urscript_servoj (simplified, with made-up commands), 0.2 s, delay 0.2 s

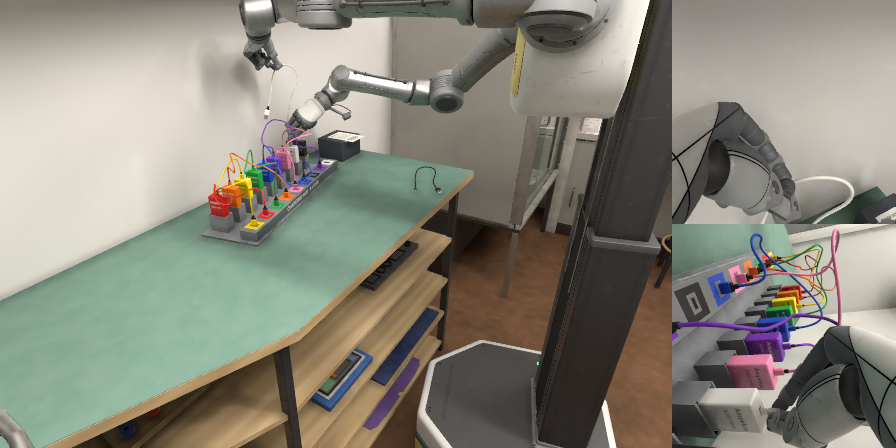R joints 32 32 -17 80 75 -53 -95, 782 -244 947, 70 10 -71, -2 99 12, 0, tips 17 42 133, 18 57 135, 7 48 68, -11 46 60. L joints 92 12 -78 50 99 -37 43, 793 -216 1171, -22 -53 -82, -93 38 0, 0, tips 19 -48 124, 19 -59 125, 7 -48 68, -11 -47 60. Torso joints 849. Base. Camera 151 986 1373, 32 -82 -48, -94 -34 -4
right: servoj([0.5633, 0.5507, -0.2884, 1.4021, 1.3049, -0.9212, -1.6528])
right: rq_move(255)
right: set_thumb([0.017, 0.042, 0.133])
right: set_index([0.018, 0.057, 0.135])
right: set_middle([0.007, 0.048, 0.068])
right: set_ring([-0.011, 0.046, 0.060])
left: servoj([1.6055, 0.2083, -1.3611, 0.8703, 1.7224, -0.6488, 0.7438])
left: rq_move(255)
left: set_thumb([0.019, -0.048, 0.124])
left: set_index([0.019, -0.059, 0.125])
left: set_middle([0.007, -0.048, 0.068])
left: set_ring([-0.011, -0.047, 0.060])
set_torso([0.849])
set_base([0.000, 0.000, 0.0000])

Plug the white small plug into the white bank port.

right: servoj([0.5249, 0.5438, -0.2743, 1.4212, 1.3286, -0.8692, -1.7673])
right: set_thumb([0.022, 0.078, 0.114])
right: set_index([0.026, 0.020, 0.113])
left: servoj([1.6029, 0.2135, -1.3656, 0.8822, 1.7161, -0.6438, 0.7541])
left: set_thumb([0.024, -0.080, 0.102])
left: set_index([0.026, -0.029, 0.101])
set_base([0.000, 0.000, -0.0003])
